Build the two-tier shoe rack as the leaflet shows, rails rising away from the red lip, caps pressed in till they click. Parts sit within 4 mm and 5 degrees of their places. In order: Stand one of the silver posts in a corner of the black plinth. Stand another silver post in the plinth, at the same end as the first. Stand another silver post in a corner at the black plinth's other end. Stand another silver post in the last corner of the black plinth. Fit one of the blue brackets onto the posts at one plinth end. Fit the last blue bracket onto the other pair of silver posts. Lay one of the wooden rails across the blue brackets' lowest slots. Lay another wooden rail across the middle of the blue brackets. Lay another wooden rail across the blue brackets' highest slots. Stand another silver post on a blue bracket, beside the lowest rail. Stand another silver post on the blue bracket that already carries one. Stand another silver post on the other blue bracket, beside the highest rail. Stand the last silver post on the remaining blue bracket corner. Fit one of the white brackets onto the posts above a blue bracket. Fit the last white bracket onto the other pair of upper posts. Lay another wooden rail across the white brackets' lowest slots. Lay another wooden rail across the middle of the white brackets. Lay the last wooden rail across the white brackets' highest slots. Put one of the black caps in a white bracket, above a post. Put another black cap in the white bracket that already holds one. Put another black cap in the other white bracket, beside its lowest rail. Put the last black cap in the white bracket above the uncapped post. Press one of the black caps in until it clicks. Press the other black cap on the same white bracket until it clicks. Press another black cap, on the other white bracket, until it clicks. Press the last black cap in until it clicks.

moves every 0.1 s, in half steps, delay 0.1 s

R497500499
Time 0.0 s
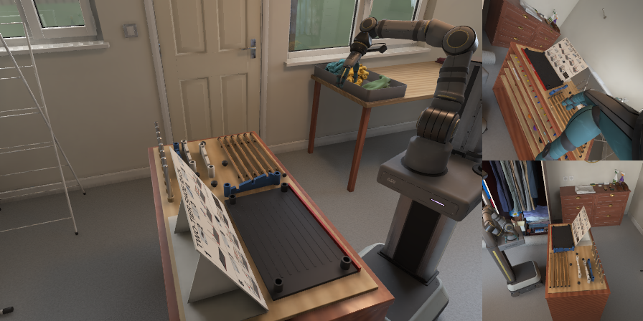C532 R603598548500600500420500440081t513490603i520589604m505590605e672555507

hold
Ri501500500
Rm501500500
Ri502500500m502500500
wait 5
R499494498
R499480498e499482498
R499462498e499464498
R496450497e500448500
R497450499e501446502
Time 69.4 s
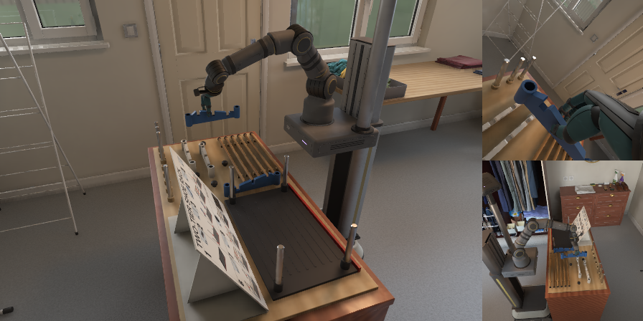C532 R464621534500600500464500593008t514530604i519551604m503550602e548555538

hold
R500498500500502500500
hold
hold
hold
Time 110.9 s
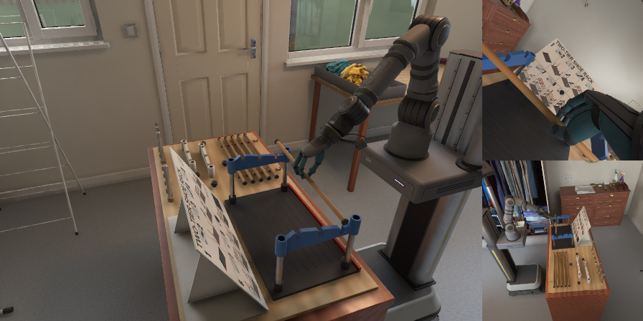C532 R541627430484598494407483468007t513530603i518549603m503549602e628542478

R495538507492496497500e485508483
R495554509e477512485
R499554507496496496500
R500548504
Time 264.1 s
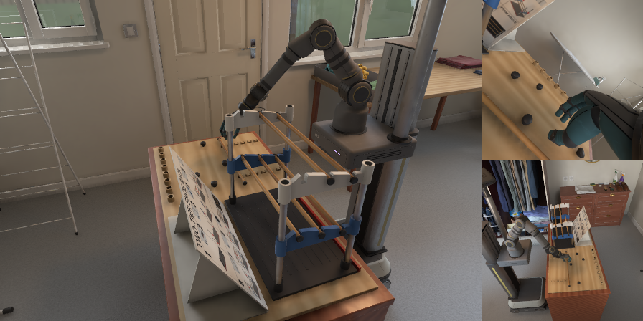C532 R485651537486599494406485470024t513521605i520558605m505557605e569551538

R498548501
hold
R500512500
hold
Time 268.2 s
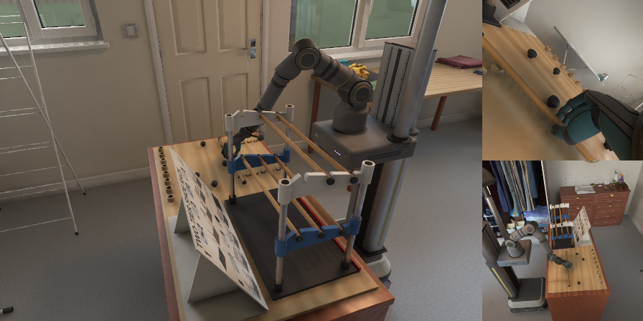C532 R485674536485599496406485470007t513530603i518549604m502549602e555566532

R501468502
R501454502
R500424500498500501500
R500390500
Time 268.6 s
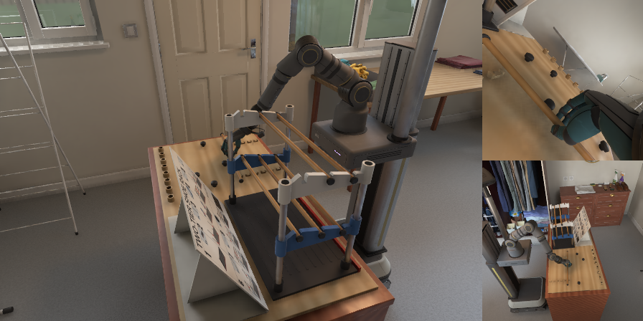C532 R485669536485599496406485471007t513530603i518550604m502549602e558563533

R500364500497500504500
R501360502
R499394503e562448527
R499440503501500502500e537472520
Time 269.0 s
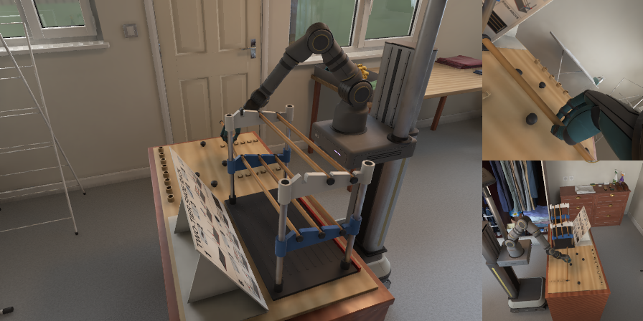C532 R485651536484599495406483471007t513530603i518550604m502549602e568552537

hold
R498494501
hold
hold
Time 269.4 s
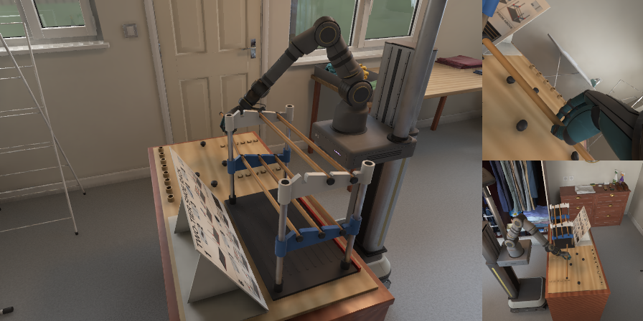C532 R485644536483598495406482471007t513530603i518550604m502549602e573549539

R500454500498500501500
R501408497
R502366499497498504500
R502352499
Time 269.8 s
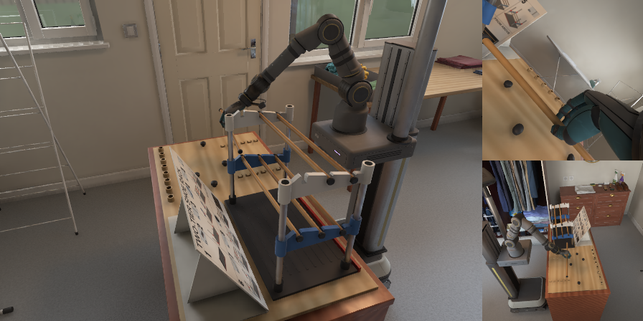C532 R485636536483598494406482471007t513530603i518550604m502549602e576547540

R501350502500500504500
R499350503499500503500
R501348502499500503500
R503350496499500503500
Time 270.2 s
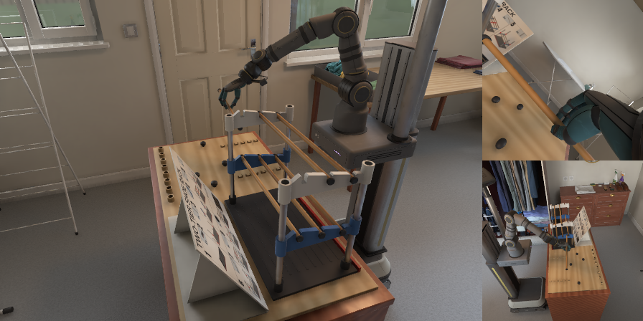C532 R485612535480598493407479470007t513530603i518550604m502549602e588541540

R507358474499500503500
R513370449499500503500
R521388416499500503500
R526408394498500505500
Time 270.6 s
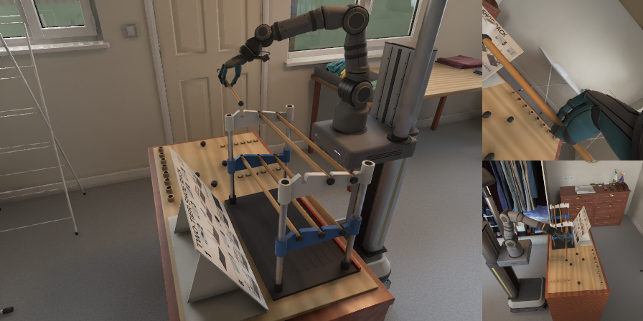C532 R486590531479597493407477469007t513530603i518550604m502549602e596539541

R530428376
R532444366498500505500
R534458361
R535468358497500504500
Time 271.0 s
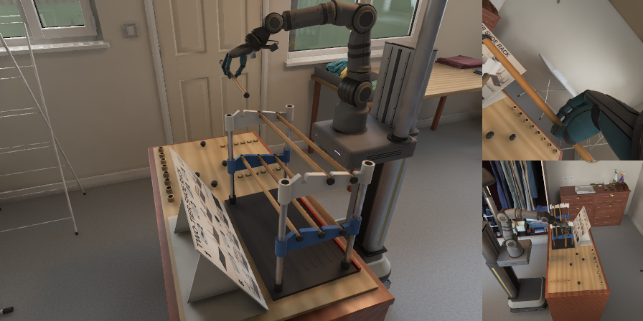C532 R491578512476597492408475470007t513530603i518550604m502549602e601538541

R534474356497500504500
R536480355497500504500
R535486353498498505500
R535490353
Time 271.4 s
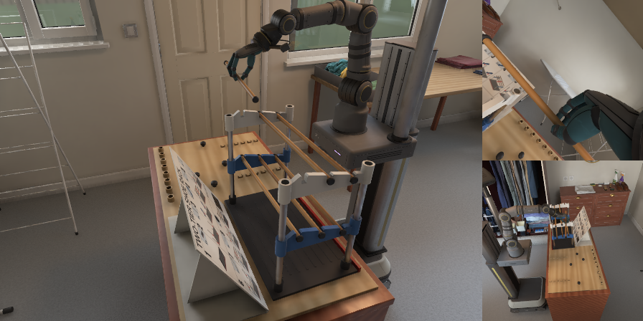C532 R496574489474596492409473470007t513530603i518550604m502549602e601538539

R535494353498498505500
R535498353497500504500
R535504353497500504500
R536506355497500504500
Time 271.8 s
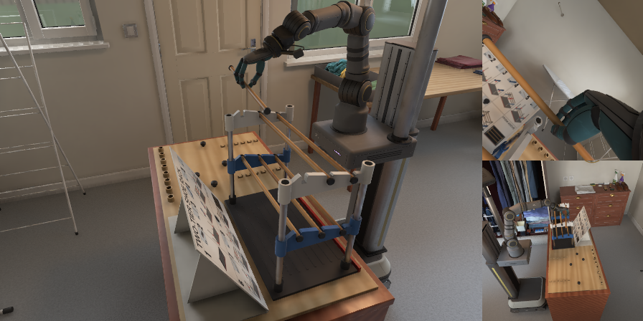C532 R501574466472596491410471469007t513530603i518550604m502549602e597539533

R536510355498500505500
R536514355496498506500
R534520356
R534524361497498504500
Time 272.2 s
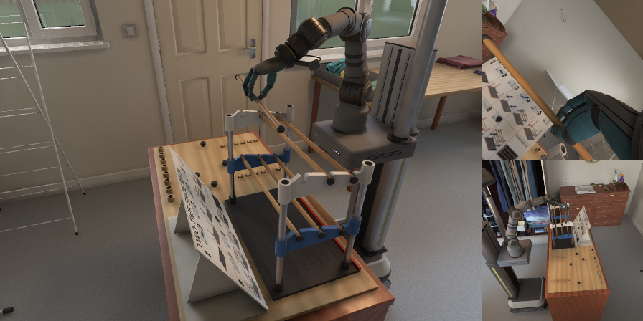C532 R507575443470595490410468469007t513530603i518550604m502549602e592543522

R529526379497500504500
R524528404
R516526437
R508522462499498503500
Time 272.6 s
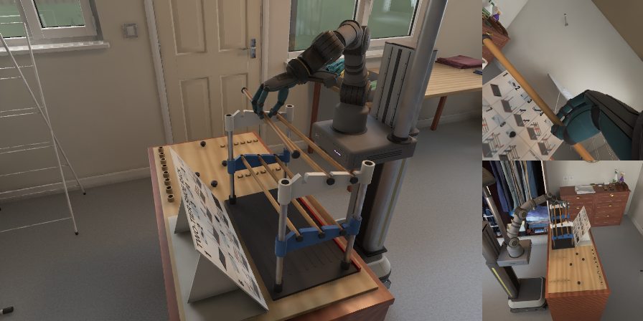C532 R512580423468594489411467470007t513530603i518550604m502549602e588551508

R505514482
hold
hold
hold
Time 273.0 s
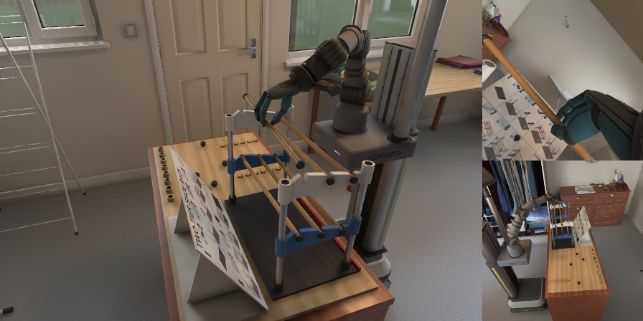C532 R513582420468594489411466469007t513530603i518550604m502549602e587554505

hold
hold
hold
R498498505
R496498506
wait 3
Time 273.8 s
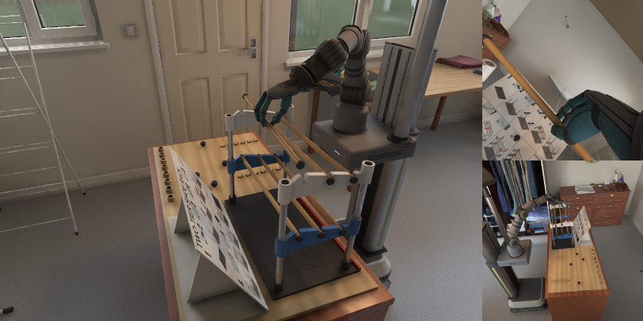C532 R512582420468594489411466469007t513530603i518550604m502549602e587554505

hold
R499516507499494498500
R499536512497486499500
R500554513497484499500
R499560512497486499500
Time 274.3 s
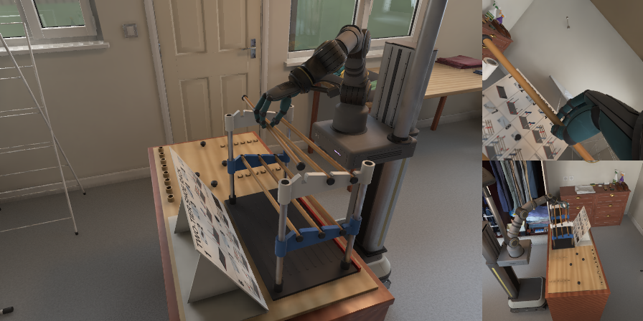C532 R512584420468594488412466467007t513530603i518550604m502549602e587553506

R501552506
R500542504
R499524503
R499512503
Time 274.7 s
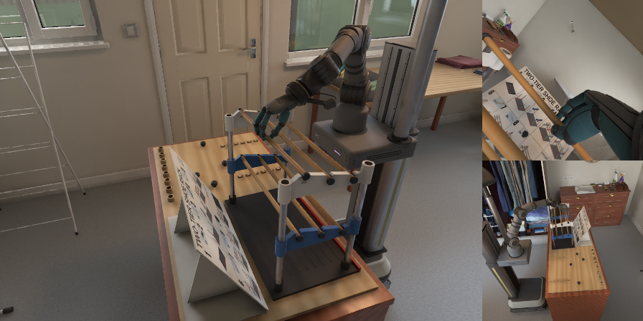C532 R512593422469594485414466462007t513530603i518550604m502549602e588551509

hold
hold
hold
R499498503t500508497i500496498m501496498
R499496503t500503499i500498499m500499499
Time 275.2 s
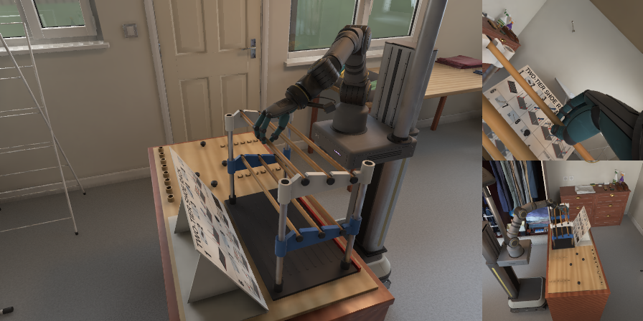C532 R512594422469594485414466462007t513530603i518550604m502549602e588551508

R499492503t500499500i500501500m500501500
R499484503t500499500i500501500
R499468503t500499500i500502500m500502500
R499452507t500498500i500503500m499503500
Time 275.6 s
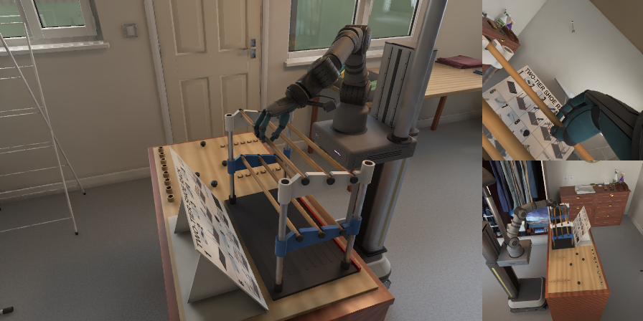C532 R512593422469594485414466462010t513528604i518551604m502550602e588551509

R500436531501500497500
R500428563502500495500t500496500i500502501m500502501
R499440601504502494500t500496500i501502501m502502502
R496462627503502492500t500496500i501503501m502503502
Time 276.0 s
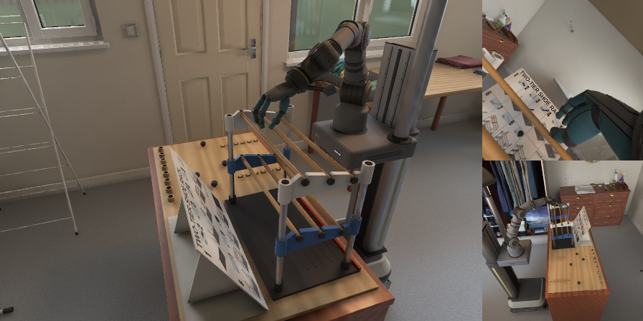C532 R513584427471594486414467462016t513525604i518554604m502553602e589549512

R491484640503504492500t500497501i502502501m502503502
R485498646503504492500i501502501m502503502
R479508647505504491500m502502501
R474514647505504491500
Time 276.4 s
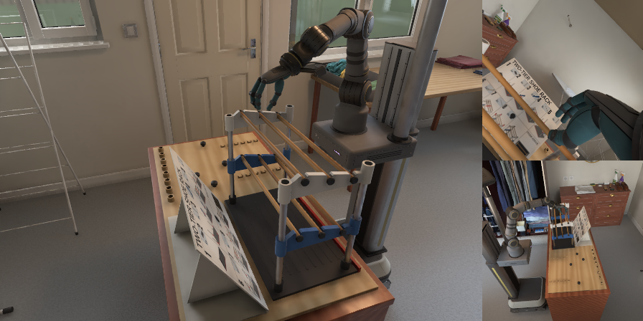C532 R511581448474596487412471463023t513521604i520557605m505557605e595542526

R469520645505504491500
R465524642505504491500
R460528640505504491500
R456532638505502491500
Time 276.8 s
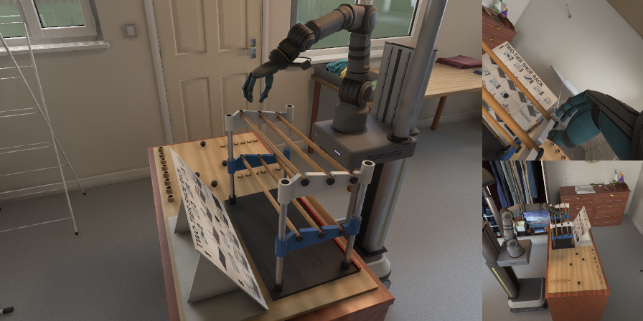C532 R507584471478597490410476464024t513521605i520557606m506557605e601539535

R450536634505502491500
R447540633503502492500
R443546629503504492500
R439550626503504492500
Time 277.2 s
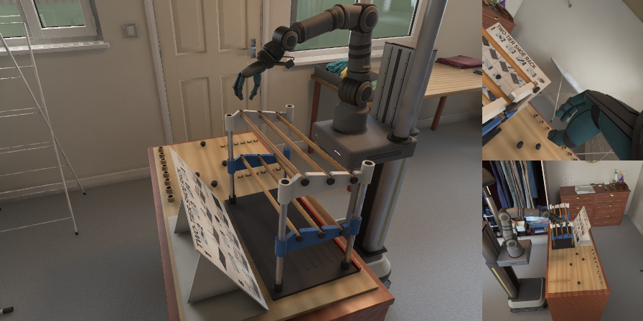C532 R500590492483598492409481464024t513521605i520557606m506557605e602538539

R437556620505504491500
R433562618505502493500
R432572611505502493500
R433580604504502494500
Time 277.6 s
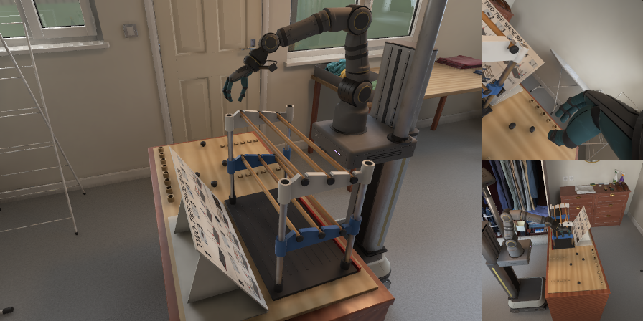C532 R490599511487599494407486466024t513521605i520557606m506557605e596539539

R436592592503504492500
R444606577503504492500
R459622552505504491500
R475634530e428536495
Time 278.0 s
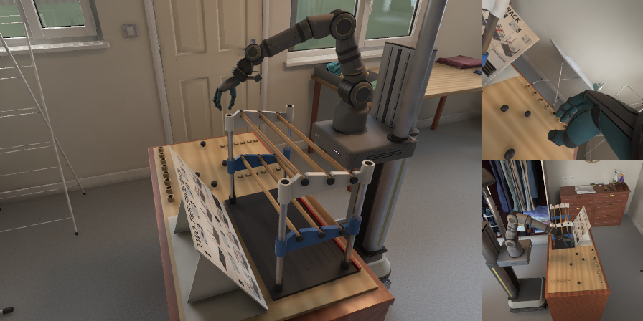C532 R481613525492600496406491467024t513521605i520557606m506557605e584543538

R487644513505502493500e434538497
R496646504504504494500
R498646501505504491500
R500642500503504492500
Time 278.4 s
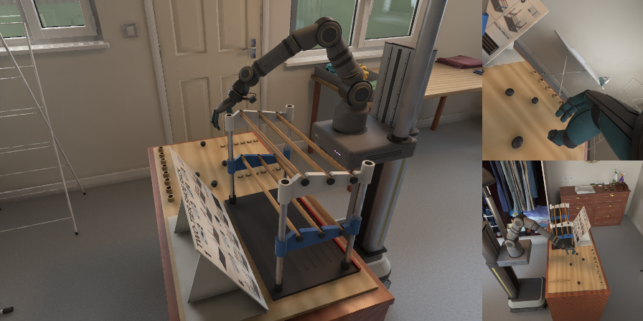C532 R478636528496600498405495469024t513521605i520557606m506557605e573549538

R500624500
R500600500502502495500
R500568500
R500544500
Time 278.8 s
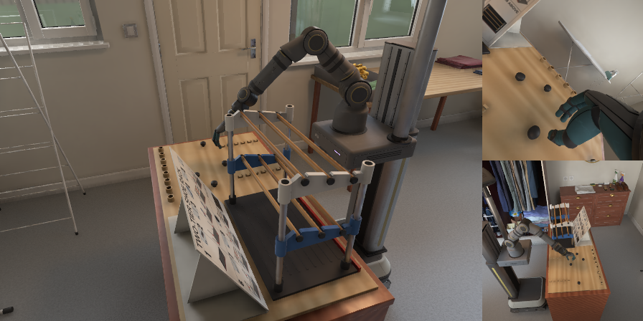C532 R479655528499600499405499470024t513521605i520557606m506557605e563556541

R500524500
hold
hold
hold
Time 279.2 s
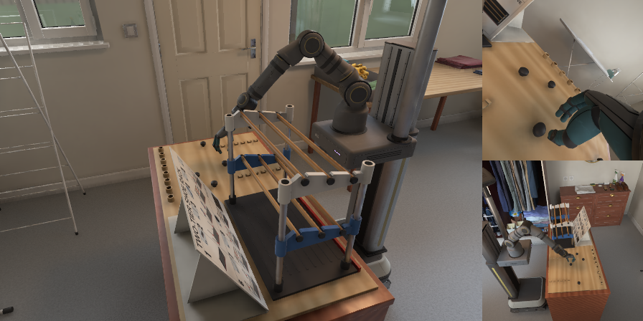C532 R479659528500600500405500470024t513521605i520557606m506557605e560559543

hold
hold
hold
R499500498
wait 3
R499524494t500498500i500502500m500502500
R499548489t500492500i500508500m500508500
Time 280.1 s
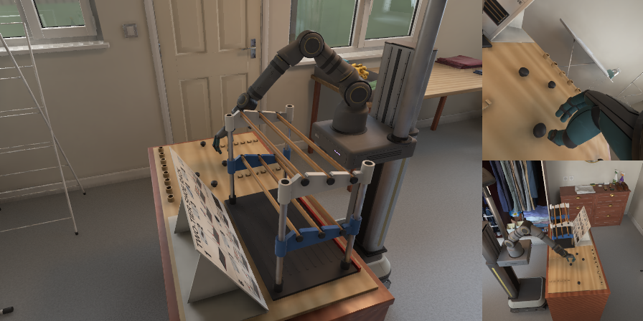C532 R479660527500600500405500470024t513521605i520557606m506557605e560559543

R499566489i500508500m500508500
R499566494
R499554498
R500540500
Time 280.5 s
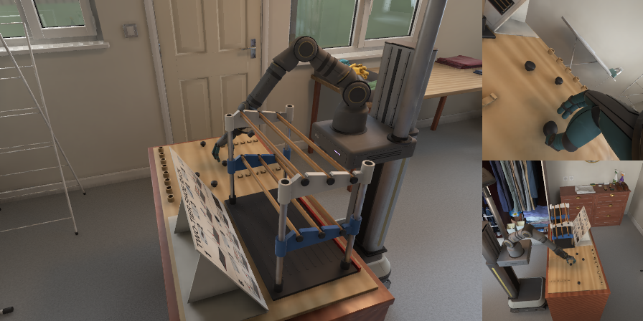C532 R479669526500600500405500470039t513514605i520565606m506565605e556565547

R500524500
hold
hold
hold
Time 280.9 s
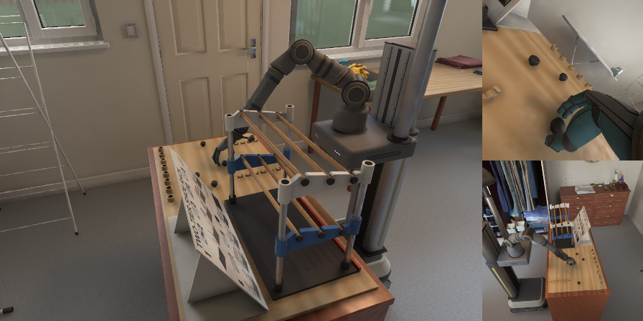C532 R479673526500600500405500470040t513513605i520566606m506566605e554569551

Rt501507500i498494500m498495500
Rt500506501i499497501m498497501
Rt501512499i500493499m498493498
Rt501512498i501493499m499493498
Rt501512498i500493499m500493498
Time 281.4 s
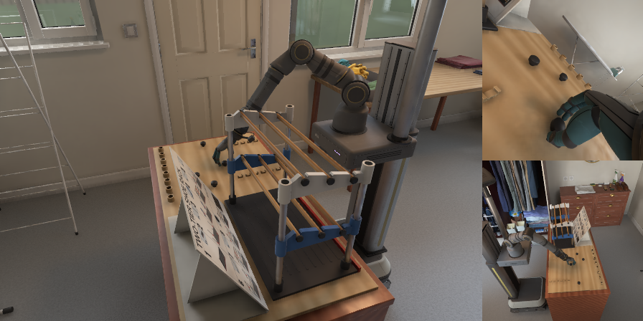C532 R479673526500600500405500470029t513520605i519561606m504561605e554569552

Rt501512497i500493498m500493497
Ri499493498
Rt499511497
hold
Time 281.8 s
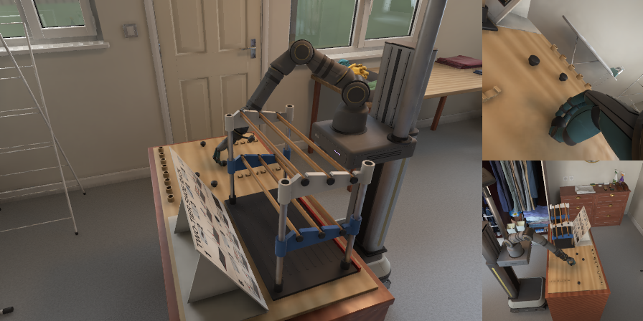C532 R479673526500600500405500470018t514526604i519556605m503557603e554569552

Rt498512497m501495499
Rt499512497
hold
hold
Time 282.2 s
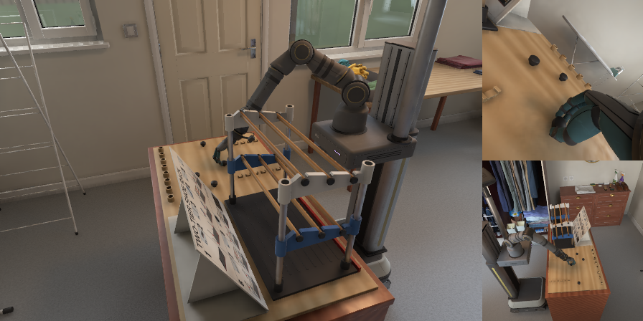C532 R479673526500600500405500470018t513526605i519555605m503558604e554569552

R502472499
R508442498
R526408494
R550388489
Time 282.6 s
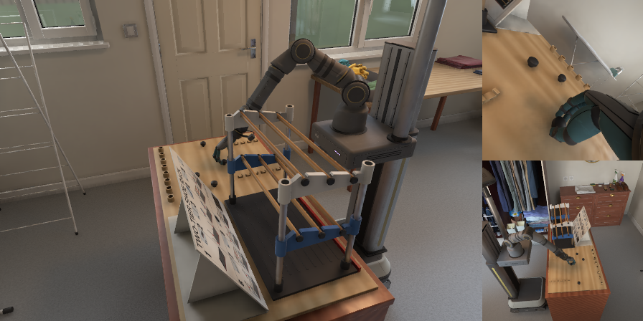C532 R479670526500600500405500470018t513526605i519555605m503558604e555566550

R569376482
R576380478
R560412482
hold
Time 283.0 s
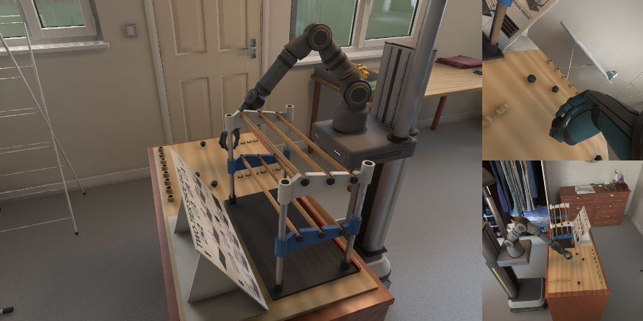C532 R487652523499600500405499470018t513526605i519555605m503558604e568552542

R514482497
hold
hold
hold
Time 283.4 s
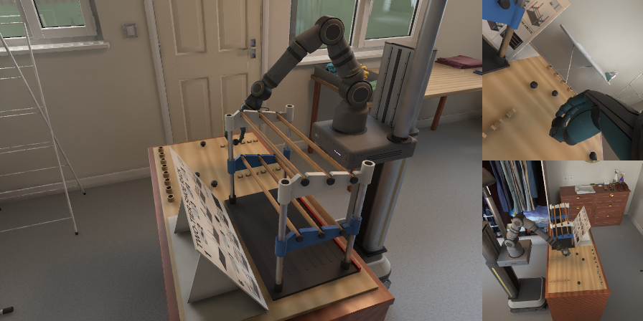C532 R492646522500600500404500470018t513526605i519555605m503558604e575547538

R525464488
R553428476
R576394460
R584384454
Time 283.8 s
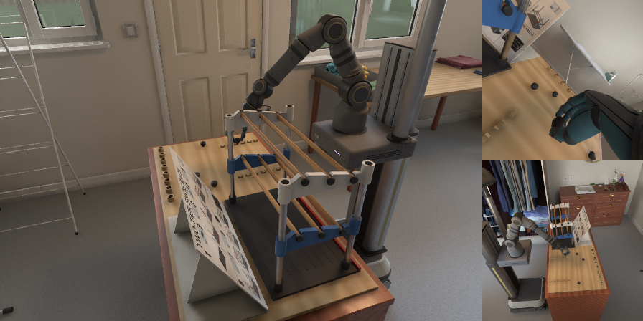C532 R495642521500600500405500470018t513526605i519555605m503558604e579545537

R584382449
R583384446
R578384441501502497500
R575384439
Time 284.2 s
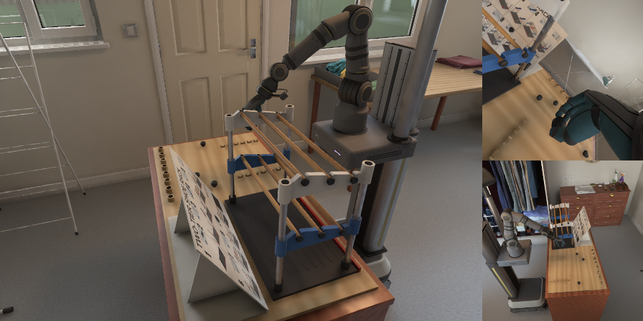C532 R508624512500600499405499470018t513526605i519555605m503558604e599539539

R572384433
R570384430
R567386423
R564388417
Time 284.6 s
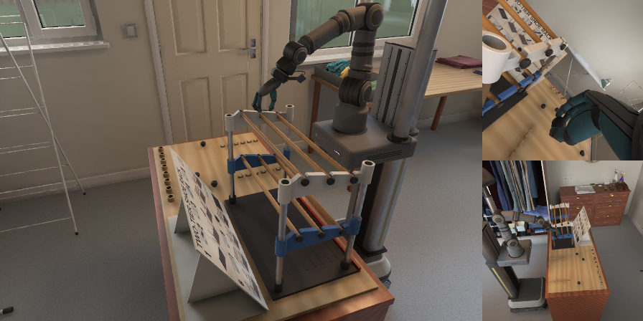C532 R520606502500600500404500470018t513526605i519555605m503558604e611538548

R560392410
R556398405
R546416413
R535436422
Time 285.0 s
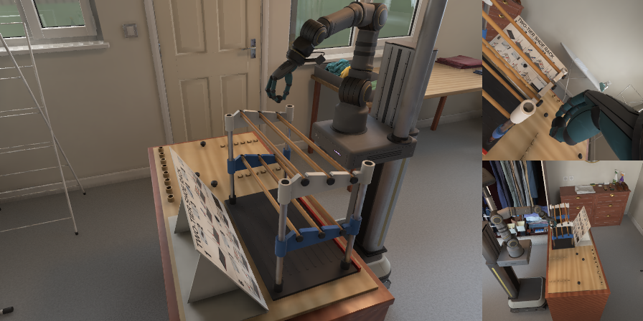C532 R530589488500600500404500471018t513526605i519555605m503558604e614539549

R524462444
R513484462
R505496479
hold
